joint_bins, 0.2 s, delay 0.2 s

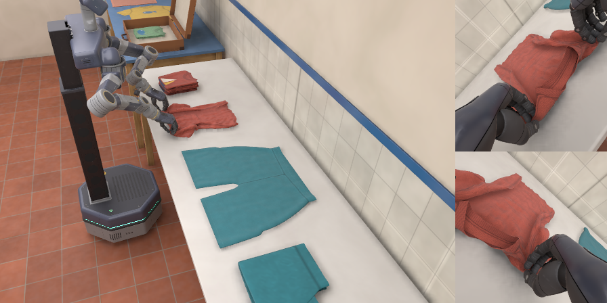R joints 105 89 -141 135 -4 -35 81, 304 -298 26, 9 0 -100, 100 -1 9, 0, tips 16 43 122, 21 58 124, 4 58 124, -13 57 122, -28 59 109. L joints 4 59 -106 114 13 -91 92, 314 -86 25, 8 -3 -100, -92 39 -9, 2, tips 15 -40 123, 21 -58 125, 4 -58 125, -12 -57 121, -28 -60 109. Torso joints 542. Base. Camera -66 -1987 1226, 30 73 -62, 93 -37 1

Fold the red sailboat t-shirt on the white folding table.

129 129 128 129 128 128 128 60 128 127 127 128 130 128 128 129 128 128 130 128 128 130 128 128 128 128 128 128 128 128 60 128 130 128 128 126 128 128 125 128 128 126 128 128 125 128 128 128 128 128
